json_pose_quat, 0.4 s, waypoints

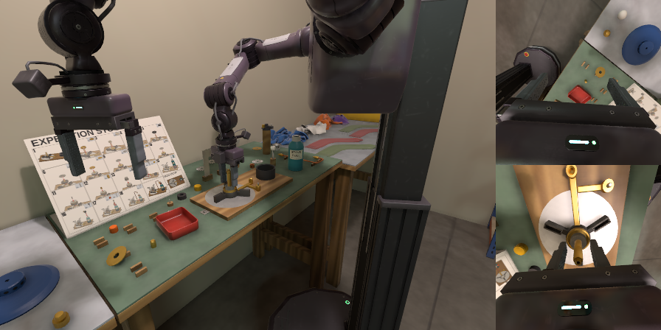R 389 -51 70, 0 0 -100, -87 50 0, 42. L 468 368 280, 0 0 -100, 100 1 0, 110. Base. Camera 150 704 434, 20 -91 -36, -98 -21 -4
{"right": {"position": [0.389, -0.051, 0.070], "rotation": [0.001, 0.501, -0.865, 0.001], "gripper": 0.042}, "left": {"position": [0.468, 0.368, 0.280], "rotation": [0.001, -0.704, -0.710, 0.001], "gripper": 0.110}, "base": [0.000, 0.000, 0.000]}

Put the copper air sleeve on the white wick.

{"right": {"position": [0.387, -0.068, 0.136], "rotation": [0.001, 0.527, -0.850, 0.001]}}
